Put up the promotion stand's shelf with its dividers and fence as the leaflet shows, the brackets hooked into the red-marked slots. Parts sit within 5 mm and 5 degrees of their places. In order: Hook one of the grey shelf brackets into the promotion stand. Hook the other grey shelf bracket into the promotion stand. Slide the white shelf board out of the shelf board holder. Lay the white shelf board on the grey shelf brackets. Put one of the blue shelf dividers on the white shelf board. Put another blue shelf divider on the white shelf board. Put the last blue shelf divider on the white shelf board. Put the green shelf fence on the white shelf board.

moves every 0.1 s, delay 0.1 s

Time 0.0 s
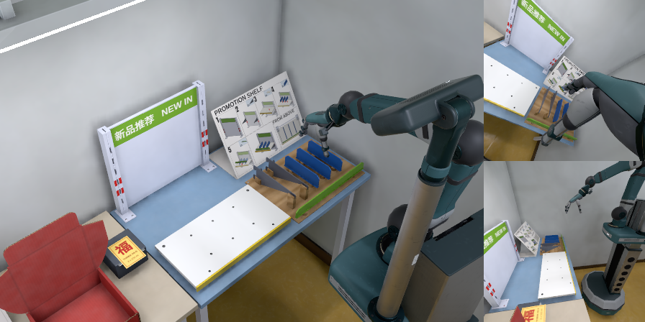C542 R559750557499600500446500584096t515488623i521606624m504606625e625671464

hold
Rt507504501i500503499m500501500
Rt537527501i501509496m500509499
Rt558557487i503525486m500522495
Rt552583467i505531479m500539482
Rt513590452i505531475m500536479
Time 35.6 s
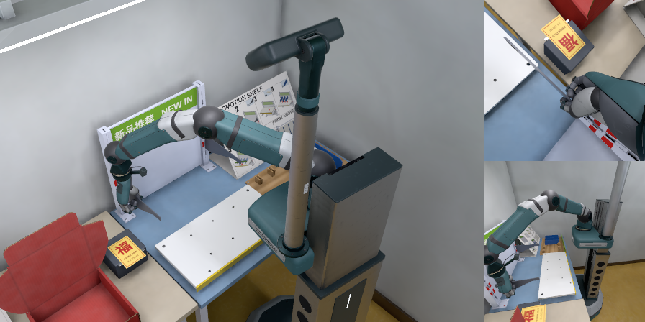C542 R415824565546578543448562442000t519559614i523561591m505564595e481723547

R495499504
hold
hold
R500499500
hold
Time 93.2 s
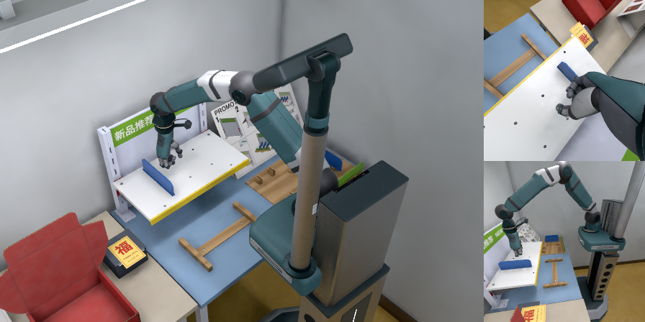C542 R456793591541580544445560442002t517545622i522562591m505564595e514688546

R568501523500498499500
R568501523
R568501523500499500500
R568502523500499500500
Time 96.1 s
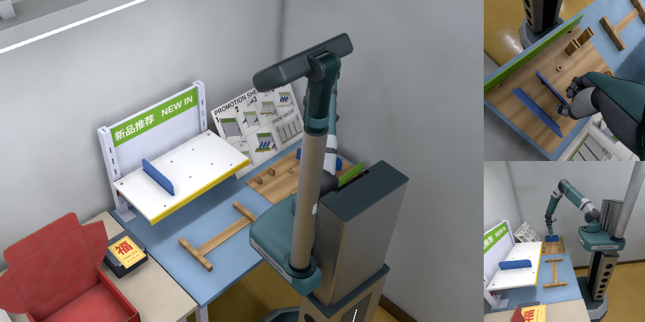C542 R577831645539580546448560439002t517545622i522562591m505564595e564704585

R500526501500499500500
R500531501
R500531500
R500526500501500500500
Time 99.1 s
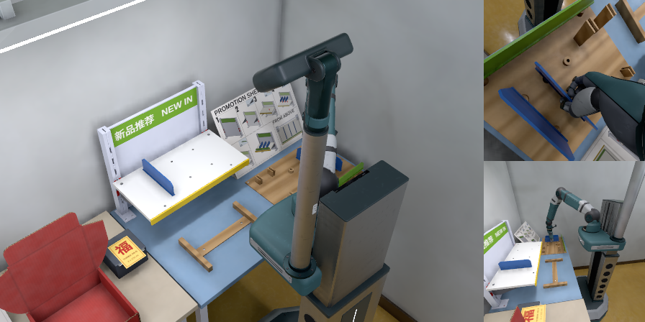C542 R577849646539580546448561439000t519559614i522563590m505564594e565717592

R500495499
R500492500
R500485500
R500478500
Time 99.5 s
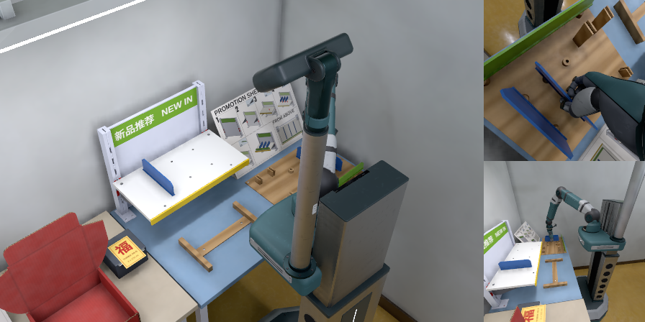C542 R577847646539579546448561440000t519559614i522563590m505564594e565715591

R500478500t501507495
R500483500
R500490500t501508494
R500495500
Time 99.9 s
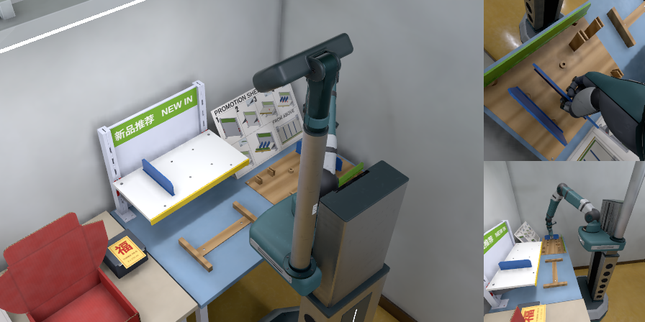C542 R577838646539580546448561439000t519560614i522563590m505564594e564709588

R500498500t501508494
R500499500t501509494
hold
hold
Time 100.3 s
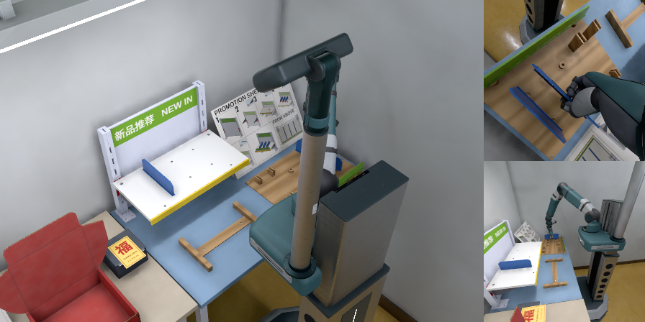C542 R577837646539580546448561439000t519560613i522563590m505565594e564708588

hold
R493495496
R485489491500501500500
R474480484
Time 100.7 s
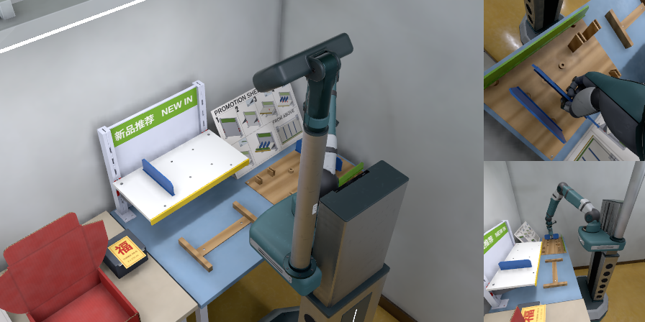C542 R575836645539580546448561439000t519560613i522563590m505565594e563706586

R465473479500501500500
R456467474499502500500
R452463471
R450462469499502500500
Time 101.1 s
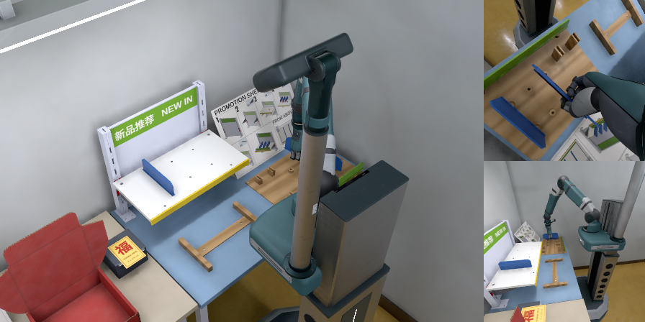C542 R560824636540580545447560441000t519560613i522563590m505565594e554694576

R449462469499502500500
R449463470499502500500
R448464471499502500500
R444469472
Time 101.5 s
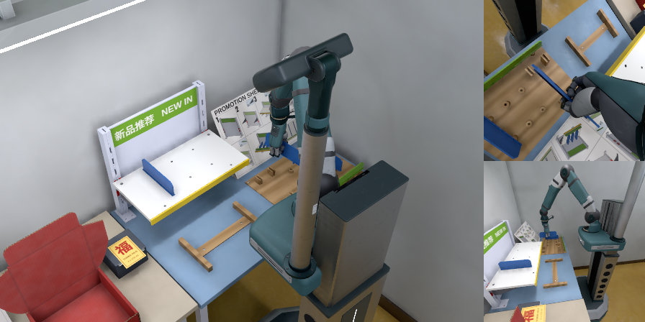C542 R539809623541580544445560442000t519560613i522563590m505565594e545683561

R440474475499501500500
R436483479499501500500
R433490482500501500500
R431496486
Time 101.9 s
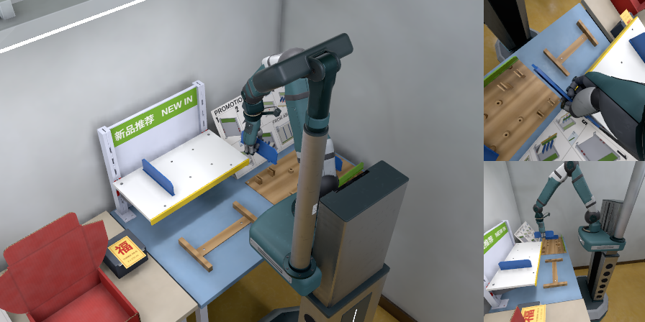C542 R518800614542580543445560442000t519560613i522563590m505565594e539680553

R431500487
R430502488
R430503489500500500500
R430502489
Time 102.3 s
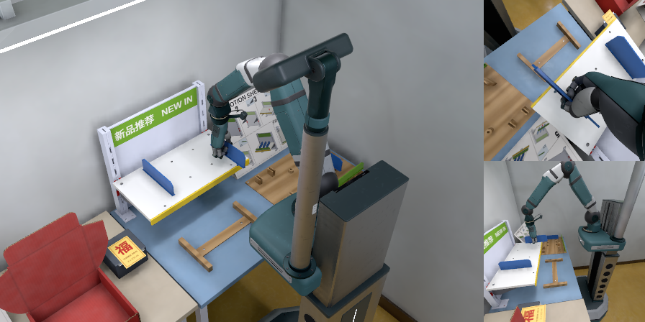C542 R489799608542580543444560443000t519560613i522563590m505565594e526684553

R431502489
R437504489
R446506490
R464509494
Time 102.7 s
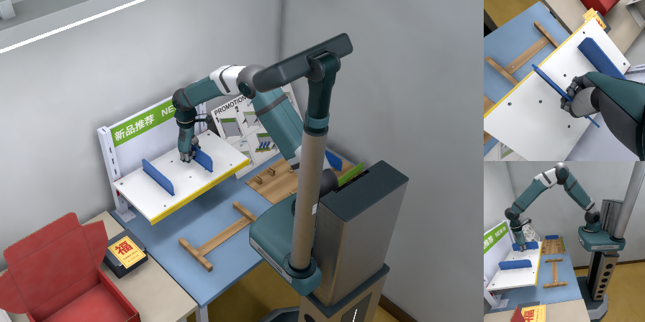C542 R462800603543580543445560443000t519560613i522563590m505565594e512694553

R480511497
R492508499
R496504499
hold
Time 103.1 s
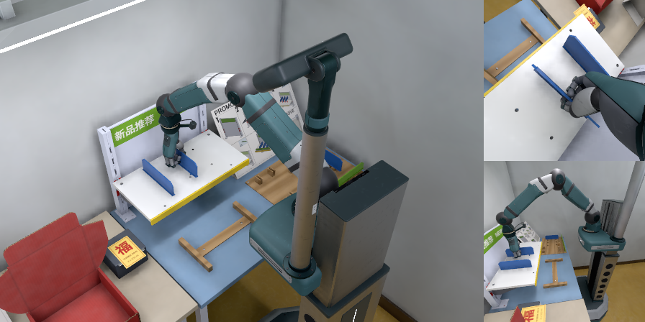C542 R451804601543580543445560443000t519560613i522563590m505565594e505700554

hold
hold
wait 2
R500503501
R501506501500501500500
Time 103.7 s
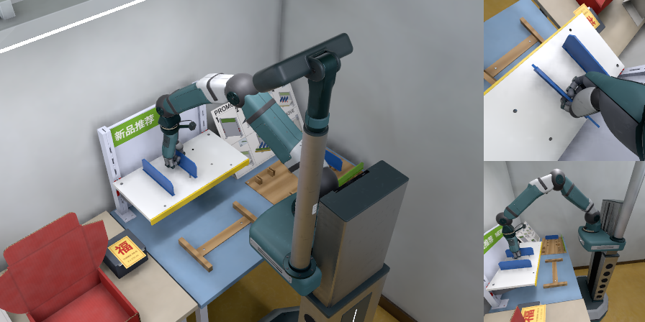C542 R451804601542580543444560443000t519560613i522563590m505565594e505700553

R501507501
R500507501
R500507500
R500506500
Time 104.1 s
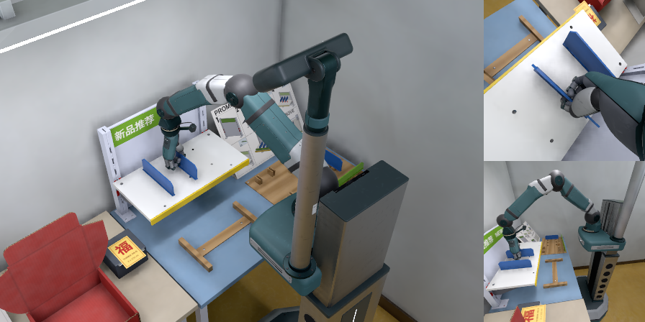C542 R451807601543580543444560443000t519560613i522563590m505565594e504701554

R500504500
hold
hold
R500501501
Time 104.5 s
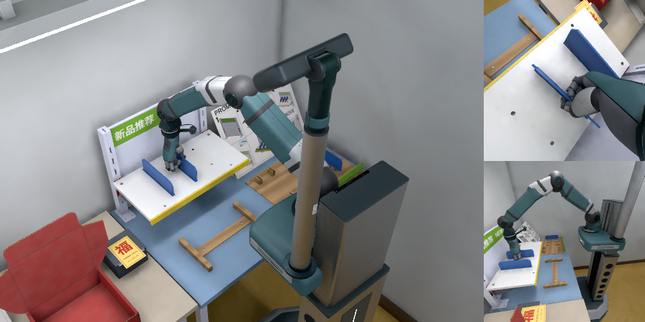C542 R451808601542580543444560443000t519561613i522563590m505565593e504702555

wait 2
Rt507475512i500499500m500499500
Rt505463513
Rt506462512
Rt501482504i500501500m500501500
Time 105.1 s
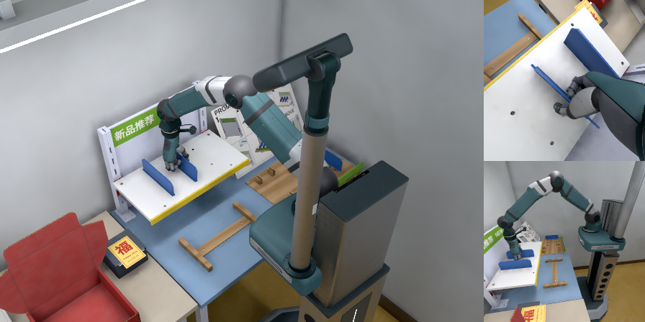C542 R451809601542580543444560443011t523537625i522562590m505564593e504702555

Rt496508499
Rt493518497
Rt494517496
Rt496509498
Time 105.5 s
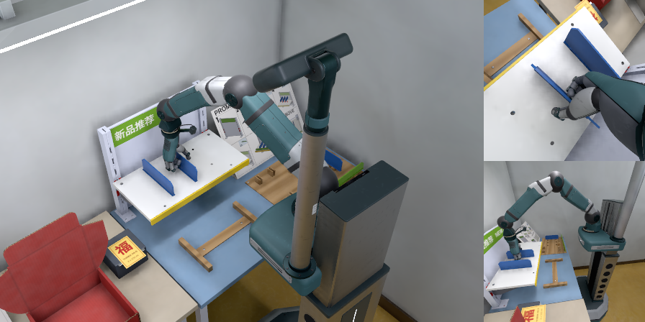C542 R451809601543580543444560443011t519538625i522563590m505565593e503702555

Rt498504499
Rt499503499
hold
hold
R499492499
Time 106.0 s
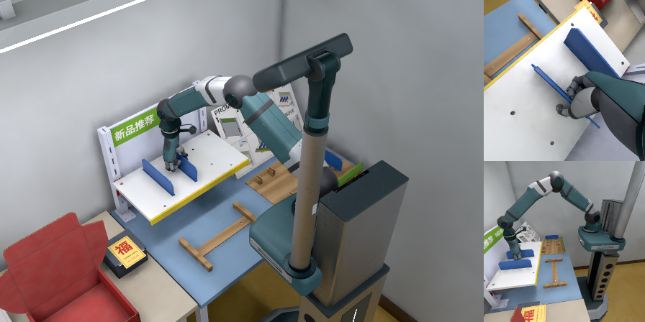C542 R451809601543580543444560443003t516545622i522563590m505565593e503702555

R499481498
R502467498
R510459501
R533470505500499500500
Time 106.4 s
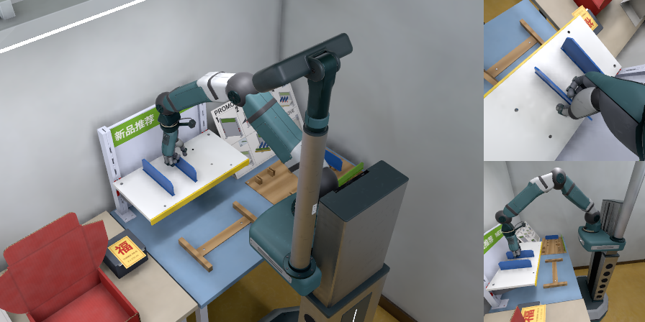C542 R451799600542580543444560443003t516546622i522563590m505565593e506699553

R555487509
R567498511500498500500
R569501511500498500500
R568502510500498500500
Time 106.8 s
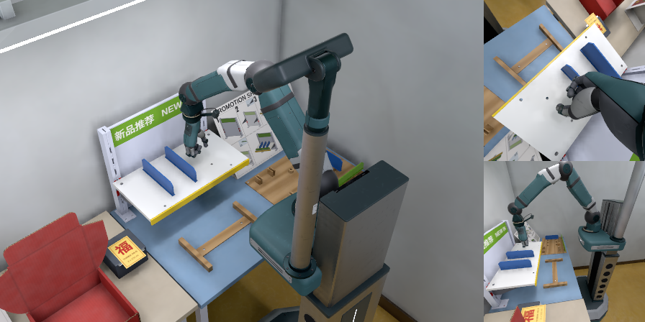C542 R473794604541580544445560442003t516546622i522563590m505565593e518688551

R568502511500498499500
R568503513499498499500
R568506515499498499500
R566510518
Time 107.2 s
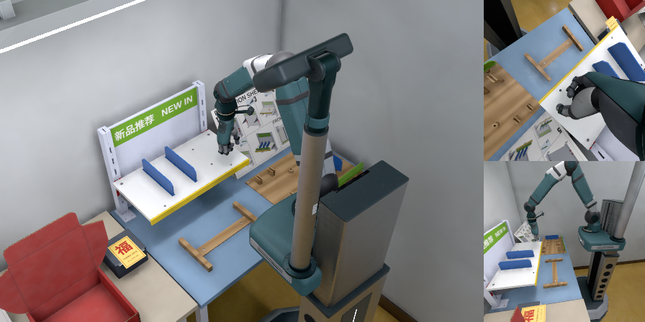C542 R505795610540580545447560440003t516546622i522563590m505565593e535680550

R564514522500499500500
R561518526
R558522530
R556525533
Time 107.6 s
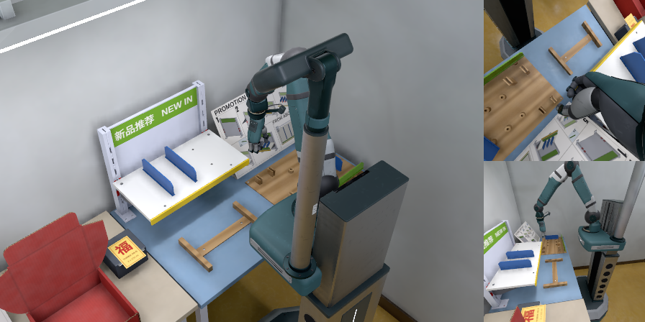C542 R527801619539580546448560439003t516546622i522563590m505565593e542680555

R556527533
R555527534
R555527534
R555527534
